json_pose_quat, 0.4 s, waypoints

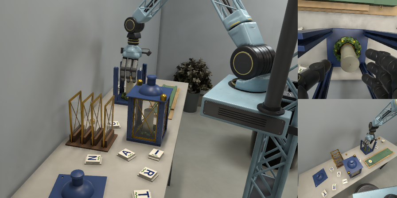R 696 -100 144, -2 6 -100, -32 95 7, 76, tips 0 -47 176, 30 45 178, 0 52 178, -30 45 178. Camera -131 1209 651, 44 -81 -38, -87 -50 7
{"arm": {"position": [0.696, -0.100, 0.144], "rotation": [0.005, 0.160, -0.987, -0.033], "gripper": 0.076, "thumb": [0.000, -0.047, 0.176], "index": [0.030, 0.045, 0.178], "middle": [0.000, 0.052, 0.178], "ring": [-0.030, 0.045, 0.178]}}

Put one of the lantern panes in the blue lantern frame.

{"arm": {"position": [0.697, -0.100, 0.221], "rotation": [0.006, 0.160, -0.987, -0.034], "gripper": 0.067, "thumb": [0.000, -0.044, 0.176], "index": [0.030, 0.042, 0.178], "middle": [0.000, 0.045, 0.178], "ring": [-0.030, 0.042, 0.178]}}
